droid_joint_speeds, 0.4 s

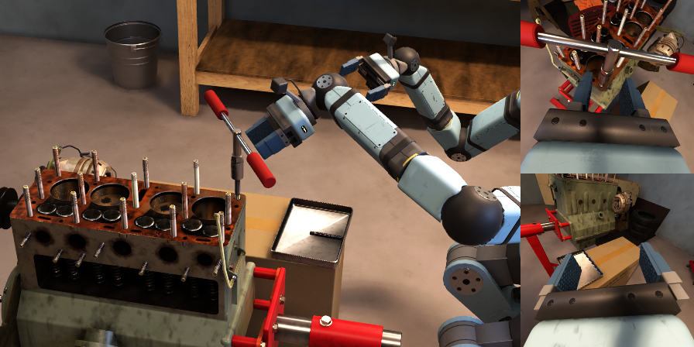R joints 31 24 -10 126 -121 60 -25, 571 -179 987, 66 75 -7, 72 -61 33, 94. L joints 122 47 -105 95 -126 84 78, 717 381 1125, 73 46 -51, 53 -85 0, 45. Torso joints 81. Camera 440 1823 2032, 16 -82 -56, -98 -20 2

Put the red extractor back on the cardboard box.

[0.00, 0.00, 0.00, 0.00, 0.00, 0.00, 0.00, 0.00, -0.05, -0.04, -0.01, -0.21, -0.02, -0.13, -0.08, 0.53, 0.000]
